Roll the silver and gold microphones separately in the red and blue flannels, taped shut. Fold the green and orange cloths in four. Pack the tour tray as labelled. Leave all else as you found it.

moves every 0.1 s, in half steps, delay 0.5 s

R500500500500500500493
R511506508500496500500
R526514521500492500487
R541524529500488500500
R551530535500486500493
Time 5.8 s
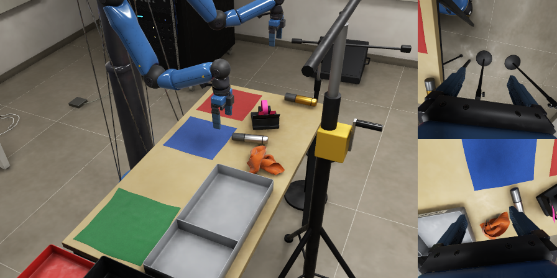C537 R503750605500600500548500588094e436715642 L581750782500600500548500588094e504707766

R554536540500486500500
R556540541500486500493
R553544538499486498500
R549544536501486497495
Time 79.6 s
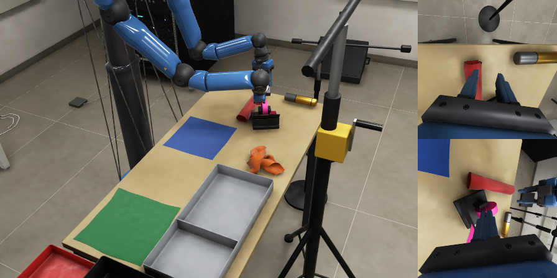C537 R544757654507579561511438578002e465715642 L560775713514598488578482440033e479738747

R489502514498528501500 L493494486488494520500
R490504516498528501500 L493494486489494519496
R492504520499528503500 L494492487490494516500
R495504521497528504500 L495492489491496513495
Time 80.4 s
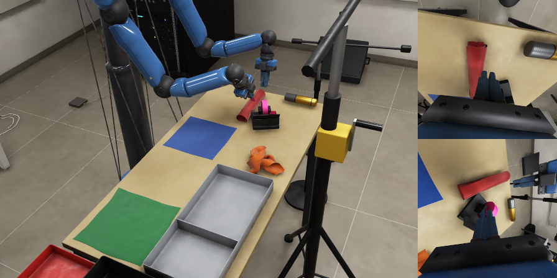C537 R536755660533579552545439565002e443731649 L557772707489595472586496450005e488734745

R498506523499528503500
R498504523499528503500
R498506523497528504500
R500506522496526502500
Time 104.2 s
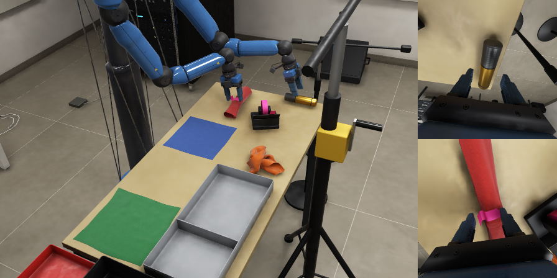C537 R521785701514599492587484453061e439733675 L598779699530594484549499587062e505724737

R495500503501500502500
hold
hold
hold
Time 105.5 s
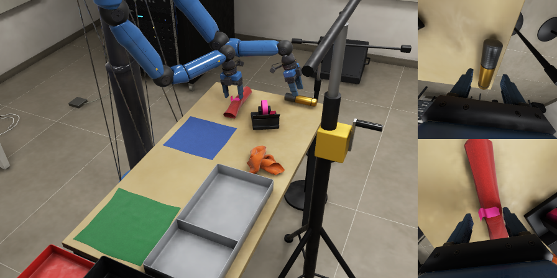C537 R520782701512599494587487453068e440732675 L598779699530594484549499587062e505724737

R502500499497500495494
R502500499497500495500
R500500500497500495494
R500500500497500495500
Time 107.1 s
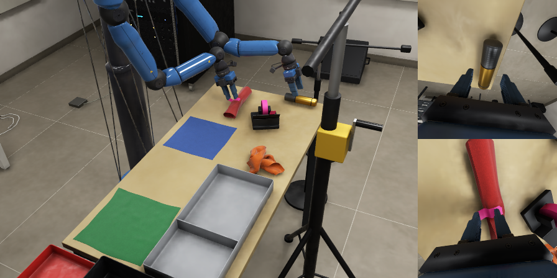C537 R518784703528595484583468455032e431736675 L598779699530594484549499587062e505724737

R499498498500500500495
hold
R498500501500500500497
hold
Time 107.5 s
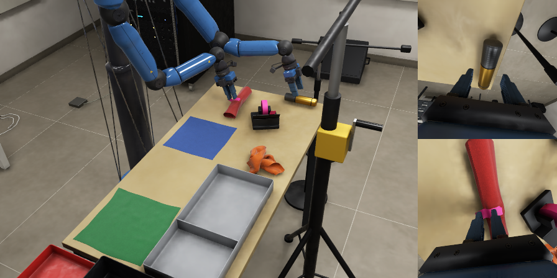C537 R518784703529594484583467455014e431736675 L598779699530594484549499587062e505724737

hold
R504506498
R505510497
R505510497
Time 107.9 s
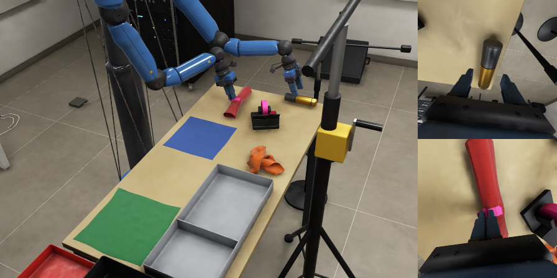C537 R518784702529594484583467455001e431736675 L598779699530594484549499587062e505724737

R505506497
R506502495499500498500
R508500494498500496500
R511498495498500496500
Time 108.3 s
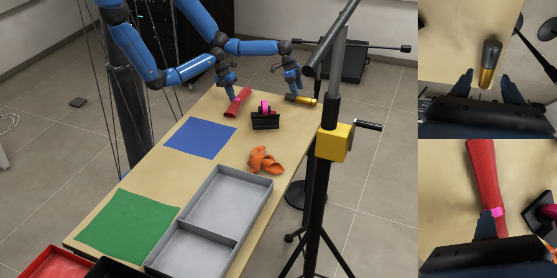C537 R518785702529594484583467455000e431736675 L598779699530594484549499587062e505724737

R511498495498500496500
R511498495498500496500
R510498493498500496500
R512498492498500496500
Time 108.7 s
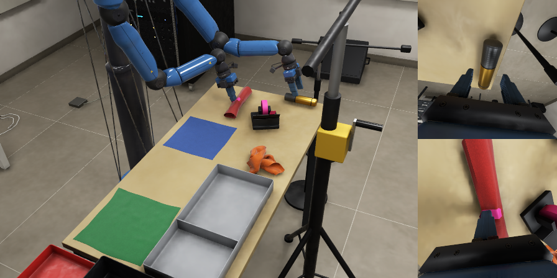C537 R520786702529594484583467455000e431735675 L598779699530594484549499587062e505724737

R512500492
R513500494
R513500494499502498500
R513500491
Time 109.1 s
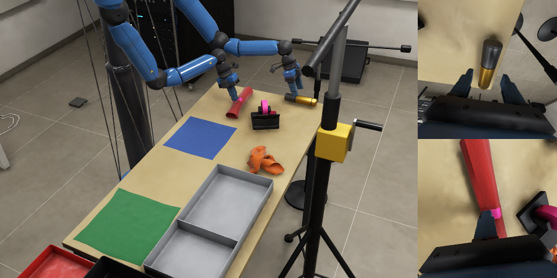C537 R522785700532593483582463456000e432735675 L598779699530594484549499587062e505724737

R513500491497500499500
R513498494
R512498492499500498500
R512498492
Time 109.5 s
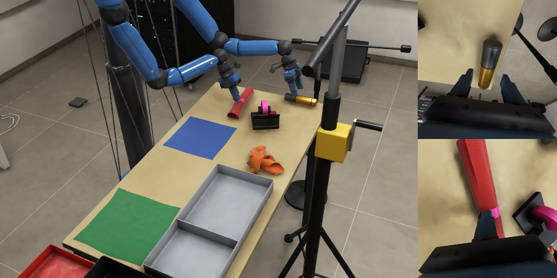C537 R524785699534592482581462456000e433735675 L598779699530594484549499587062e505724737

R510498493
R511498495
R513498494
R513500494
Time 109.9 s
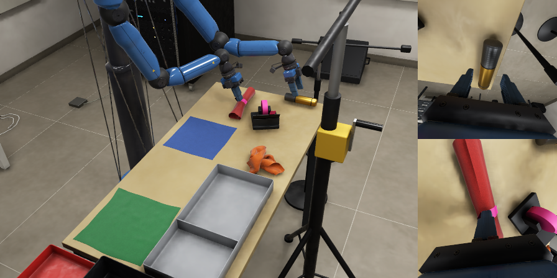C537 R527784698535592481581460456000e435734675 L598779699530594484549499587062e505724737

R511500495
R508502494
R508502494
hold
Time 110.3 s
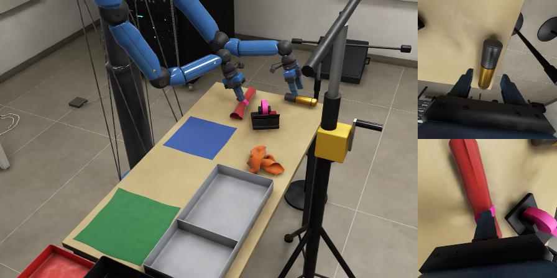C537 R530784696535592481580460456000e436734675 L598779699530594484549499587062e505724737

hold
hold
hold
R499498498
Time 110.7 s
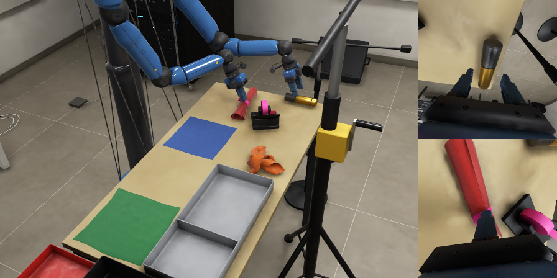C537 R532783695536591481580460456000e438733675 L598779699530594484549499587062e505724737

R497494499
R495494503498500496500
R490498507497500495500
R487502509496500493500
R484502508496500493500
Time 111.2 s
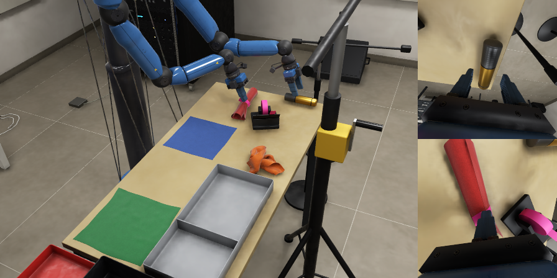C537 R533783695536591481580460456000e438733675 L598779699530594484549499587062e505724737

R486504507496500493500
R489506505496500493500
R496506502496500496500
R500506500496500497500
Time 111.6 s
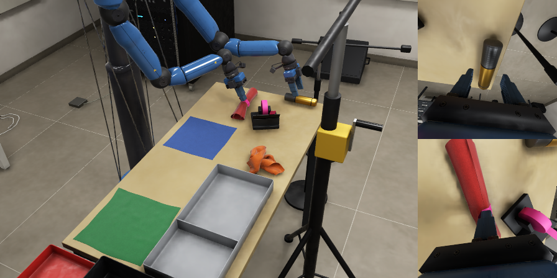C537 R531783695538590480579457457000e437734675 L598779699530594484549499587062e505724737

R502506499
R502506499499500498500
hold
hold
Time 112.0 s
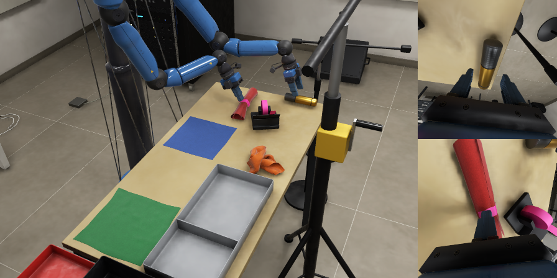C537 R529784697543587477577451458000e432735675 L598779699530594484549499587062e505724737

R496494502501500502500
R496488502503500505500
R498488501506500508500
R502492499508500512500
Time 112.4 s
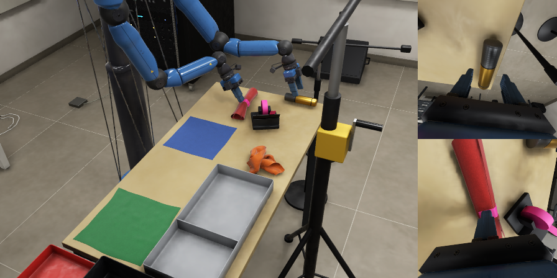C537 R529785697544586476576450459000e432735675 L598779699530594484549499587062e505724737

R507494496509500518500
R509496496511500521500
R511498495512500523500
R511498495512500523500
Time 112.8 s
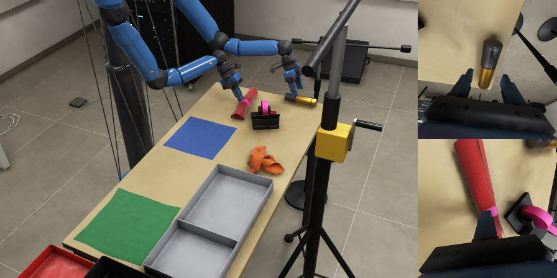C537 R529783697542588477577452458000e432735675 L598779699530594484549499587062e505724737

R513498491513500522500
R515500490513500521500
R516502492509500518500
R513502494507500514500
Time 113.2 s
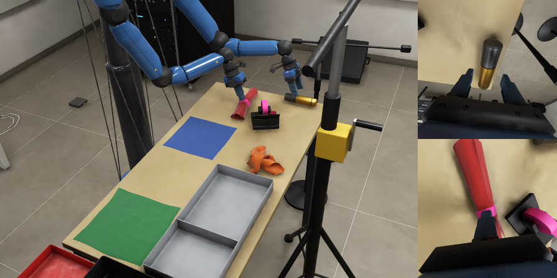C537 R530782696529594484583467455000e438733675 L598779699530594484549499587062e505724737

R507500496504500509500
R502498499
hold
hold
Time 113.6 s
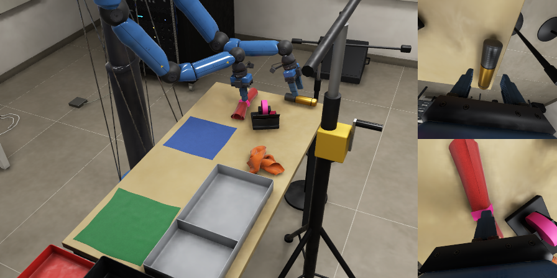C537 R533782694513599493587485453000e448728675 L598779699530594484549499587062e505724737

hold
hold
hold
R500504500
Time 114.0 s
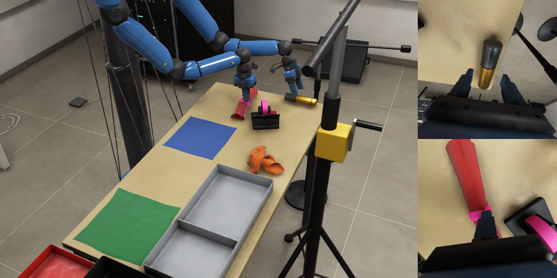C537 R535783694507600496588492452000e453725674 L598779699530594484549499587062e505724737

R500506500
R498508501
R496506502
R491504504
R487504506501500502500
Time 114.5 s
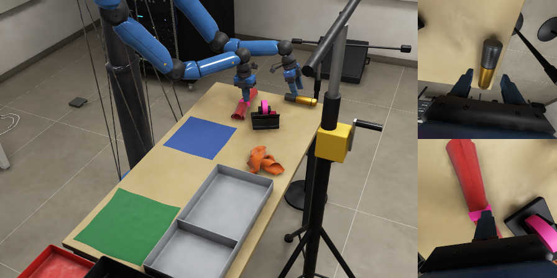C537 R535783694507600496588491452000e453725674 L598779699530594484549499587062e505724737

R484504508
R484504508501500502500
R483504506
R481506507501500502500
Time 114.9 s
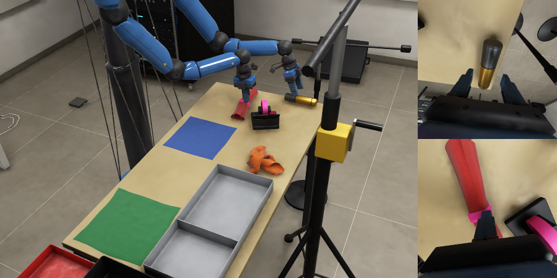C537 R534784694508600496587491452000e453725674 L598779699530594484549499587062e505724737

R482508509
R482508509
R484508508
R487506506
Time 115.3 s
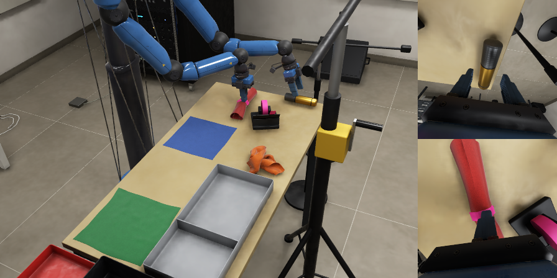C537 R532784695507600496587492452000e451726675 L598779699530594484549499587062e505724737

R491506504
hold
hold
hold
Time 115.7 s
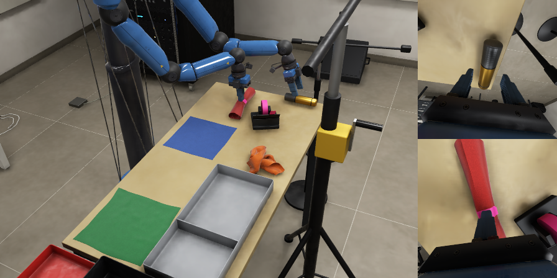C537 R528784697507600497588493452000e448728675 L598779699530594484549499587062e505724737

R498500501
R497492499501500502507
R497482495
R495474489500500500509
R489470483
R486470476500500500513
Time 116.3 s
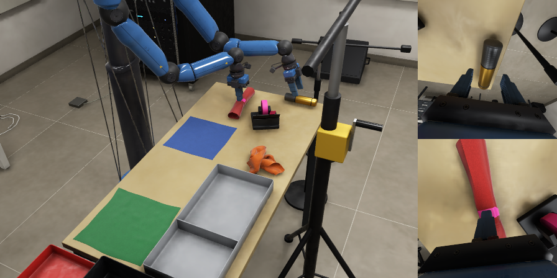C537 R527784698507600497588492452000e447729675 L598779699530594484549499587062e505724737

R482478469498498501500
R481484462498494501519
R478488455498484501500
R473488446498476501506
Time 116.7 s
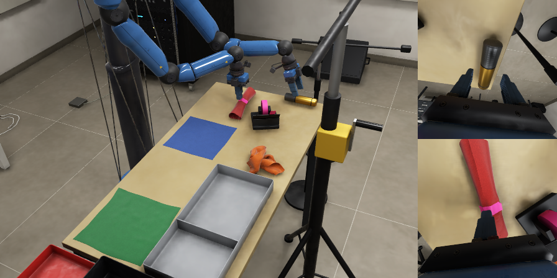C537 R526780697506600497588493452000e446729674 L598779699530594484549499587062e505724737

R471490443498470501500
R472492445498468501506
R474496453496472502500
R480498465496478502500
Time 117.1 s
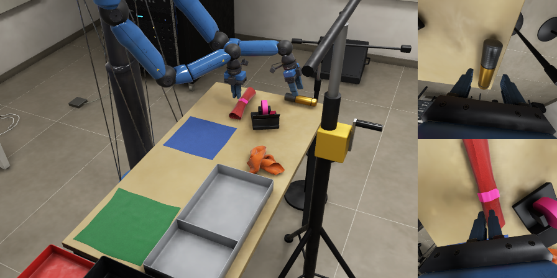C537 R523776691506600497588493453011e443731671 L598779699530594484549499587062e505724737

R490498480498488501500
hold
hold
R501500502500500500500
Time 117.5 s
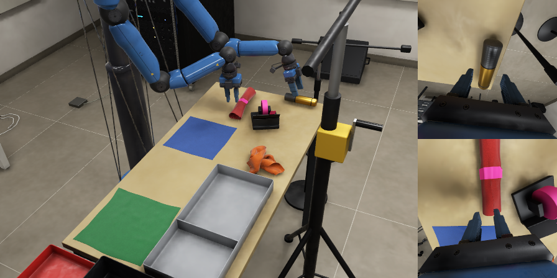C537 R516773678507600497596493475030e436735666 L598779699530594484549499587062e505724737

L500502500
L504510498
L507520496
L509526496
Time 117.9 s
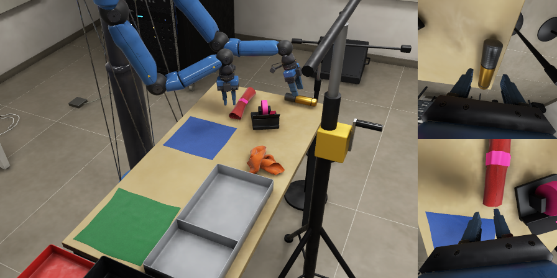C537 R513773673506600496599493485030e433736665 L598779699530594484549499587062e505724737

L508528494
L508526494
L507522496
L505522497
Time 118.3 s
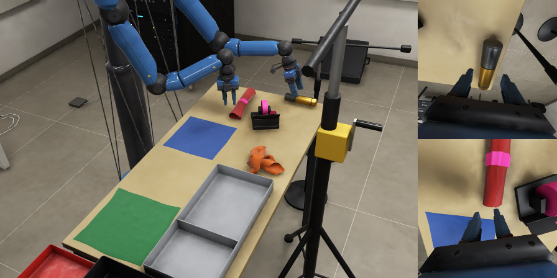C537 R514773673506600496599493485030e434736665 L598780699530594484549499587062e506724736

L505518497
L505512497
L504510498
hold
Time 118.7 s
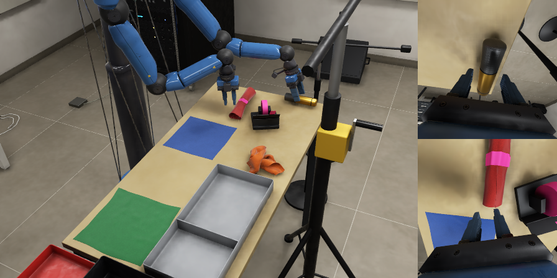C537 R514773673506600496599493485030e434736665 L600786698530594484549499587062e508721735

hold
L500498500500500500493
hold
hold
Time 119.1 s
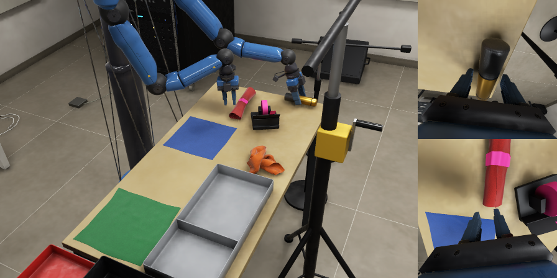C537 R514773673506600496599493485030e434736665 L602790697530594484549499587062e511719734

hold
L500500500500500500493
hold
L500498500500500500493
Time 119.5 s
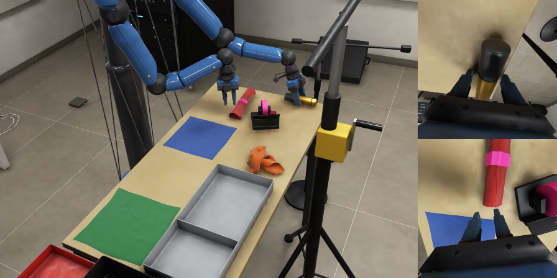C537 R514773673506600496599493485030e434736665 L602791697530594484549499587062e511719734

hold
L500498500499500498493
hold
L498498501500500500493
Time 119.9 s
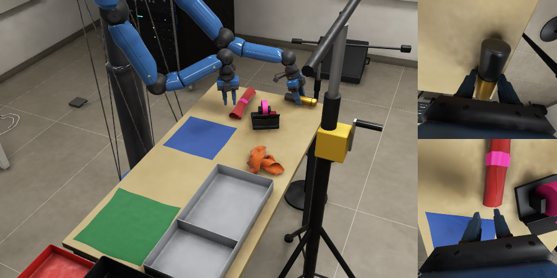C537 R514773673506600496599493485030e434736665 L602791697530594484549499587048e511719734

hold
L500498500
hold
hold
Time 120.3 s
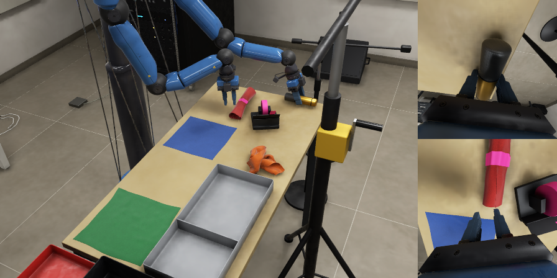C537 R514773673506600496599493485030e434736665 L602791697530594484549499587042e511719734

hold
hold
hold
L498496501
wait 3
R497494499 L500492500
R497482499e502486499 L500480500e500486500
R500466500e502468499 L499464498e500468500
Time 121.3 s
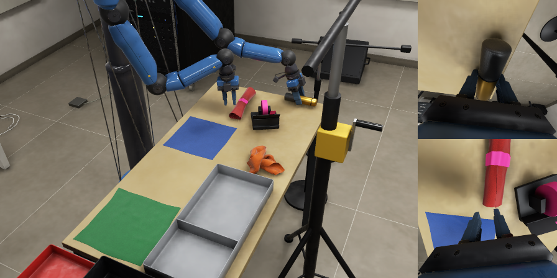C537 R514773673506600496599493485030e434736665 L602791697530594484549499587042e511719734

R500454500e503458501 L497452499e498460501
R498448501e503458501 L496444502e496462502
R498452501e503458501 L498448501e496462502
R498458501e500460500 L500456500e500460500
R498462501e500460500 L500462500e500460500
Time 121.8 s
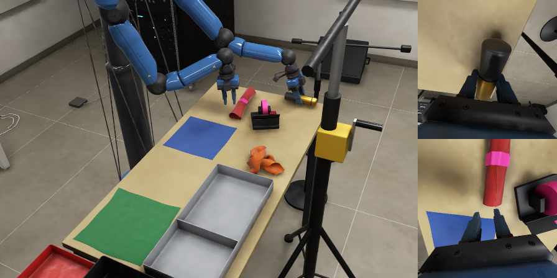C537 R514772673506600496599493485030e434735665 L602790697530594484549499587042e511718734

R500470500e497460499 L500468500e500460500
R499486498e497472499 L498482501e502470499
hold
hold
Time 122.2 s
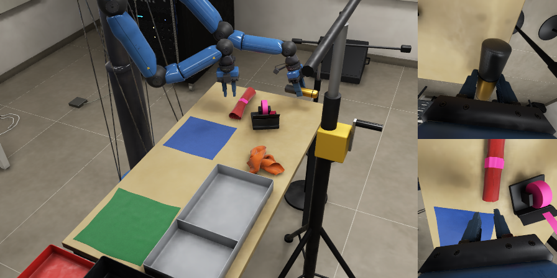C537 R514760673506600496599493485030e434725665 L602778697530594484549499587042e510709734

hold
hold
R490500494500492500500 L478496509500502500500
R479502486501484502500 L454496519500506500500
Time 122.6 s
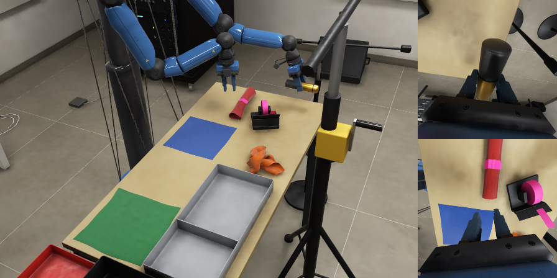C537 R514754673506600496599493485030e434717665 L602772697530594484549499587042e511701734

R472504480501480502500 L434496524499512498500
R468506476501478502500 L423494525497514499500
R466506472499474503500 L414496525498516501500
R465510471500470504500 L412498524500518500500
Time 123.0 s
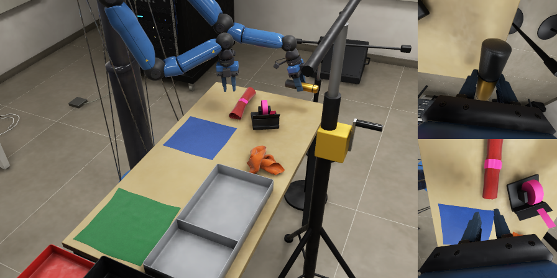C537 R514754673506600496599493485030e434718665 L602773697530594484549499587042e511701734

R464510469502468504500 L414498521500518500500
R461510468501468502500 L419498516501518502500
R459510467499466503500 L422498510501520502500
R459510467499466503500 L425500502500520500500
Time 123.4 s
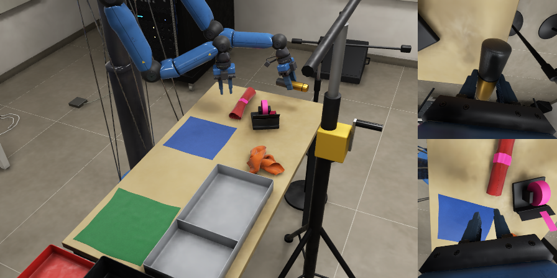C537 R509756669505600498600495499030e429719663 L589772702529594481555500583042e496712740

R457510468499466503500 L424500496500522500500
R458512470500464504500 L420498489500524500500
R461512471500466504500 L419498480498524501500
R463510471499468503500 L418500474498526501500
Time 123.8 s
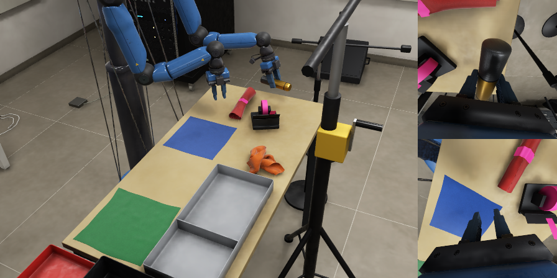C537 R500758662503600500597497523030e421721661 L570772707526594477566500575042e479719747

R464510473500468500500 L420500471500528500500
R466510477500468500500 L420500466500528500500
R468510480498470501500 L423500463500526500500
R470508481498472501500 L427500458500526500500
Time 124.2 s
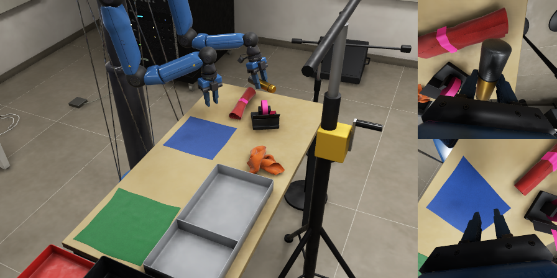C537 R492760655502600500589498546030e413722660 L555772707522594474577500564042e465722751

R473508482500472500500 L435500455498528501500
R472508485500472500500 L441500454498526501500
R472508485500470500500 L444502450501526502500
R471508483500470500500 L443500444500528500500
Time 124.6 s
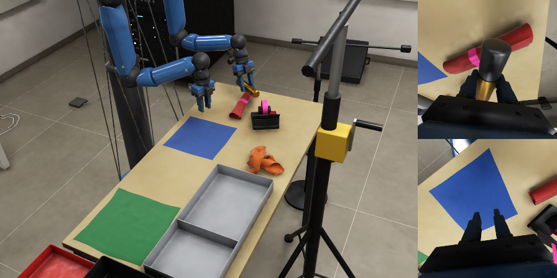C537 R483763649500600501572499569030e406723660 L535772700516594469589500545042e455723755

R474508484500470500500 L443500439498528501500
R472506485498470501500 L442502438498530501500
R472506485498470501500 L442502433500530500500
R473508487500470500500 L444502432500530500500
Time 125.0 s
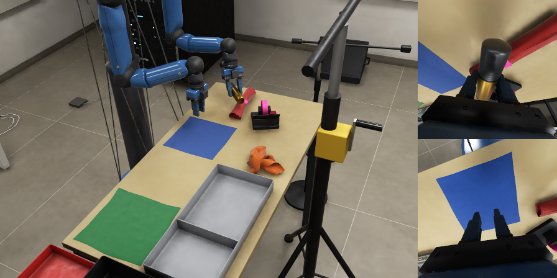C537 R477765645500600500555500583030e400723661 L520773690509594467597500526042e451723758

R476508488500468500500 L444502434500528500500
R474506488500468500500 L447504435498528501500
R474506488500470500500 L451506437498526501500
R474508488500470500500 L455504442500524500500
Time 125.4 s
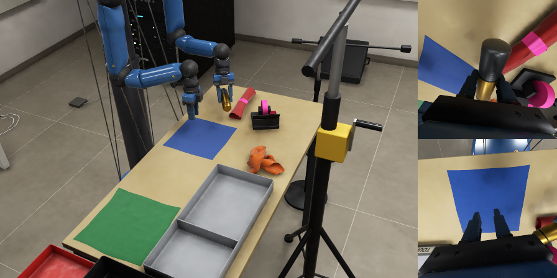C537 R471767641500600500534500594030e395722663 L507774677502594466600500504042e453723757

R477508489500468500500 L460504446500522500500
R478508491498468501500 L465506453498520501500
R476508492498470501500 L470510457498518501500
R477508494500470500500 L471514461500516500500
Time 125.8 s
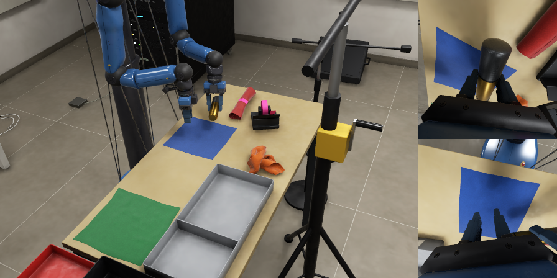C537 R466768639500600500514500599030e391722665 L495775664495594466599499484042e458723751

R479510495500472500500 L472518462500514500500
R480510496500472500500 L477522467500512500500
R480510496500470500500 L484522477500510500500
R481510498500472500497 L490520485498506501500
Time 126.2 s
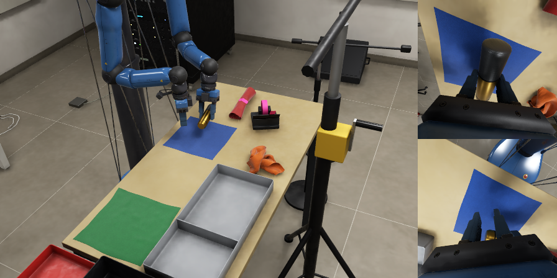C537 R460770636500600500489500599030e387721668 L486777651489594468594500467042e461722743

R483512502500472500500 L495518494498504501500
R483514502500472500497 L498518501
R483516502500470500500 L501518502
R484520504500466500500 L501516502
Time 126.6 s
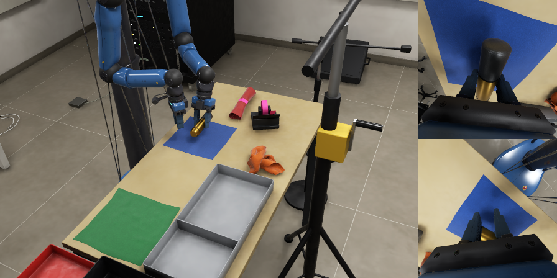C537 R455773635500600500464500593030e384720670 L479782641485594470589500454042e462720735

R484522504498464501500 L500512500
R482524505498464501500 L500510500
R484524504500466500500
R486520503500470500500
